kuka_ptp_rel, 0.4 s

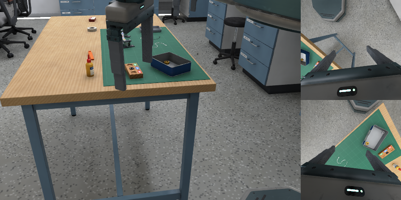R joints 96 20 -84 72 -87 99 -128, 713 -114 216, 0 0 -100, 0 100 0, 128. L joints 6 100 1 114 106 -87 38, 435 531 212, 5 -11 -99, -25 96 -12, 128. Torso joints 710. Camera 24 980 469, 55 -68 -49, -77 -63 1

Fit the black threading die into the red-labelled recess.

L: PTP_REL {A1 6.39, A2 -6.72, A3 -7.08, A4 -1.46, A5 -2.70, A6 -1.41, A7 -0.43}
